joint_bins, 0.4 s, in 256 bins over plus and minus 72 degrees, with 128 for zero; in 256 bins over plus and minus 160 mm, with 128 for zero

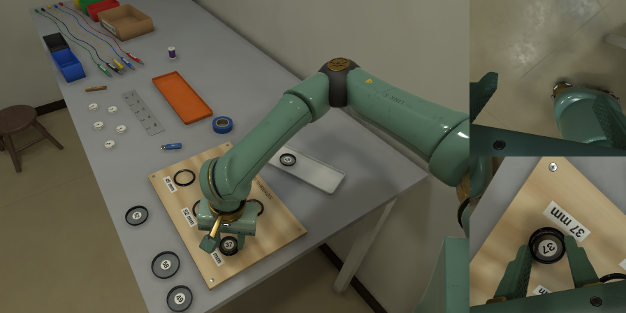R joints 98 42 -101 110 109 -93 171, 478 -178 31, 1 0 -100, 96 27 1, 38. L joints 73 67 -63 105 117 -114 73, 483 376 71, 0 0 -100, 0 -100 0, 110. Torso joints 233. Camera 319 141 658, 28 -64 -72, -92 -39 -2

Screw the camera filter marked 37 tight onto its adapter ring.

138 126 115 128 129 138 129 77 128 128 128 128 128 128 128 255 128
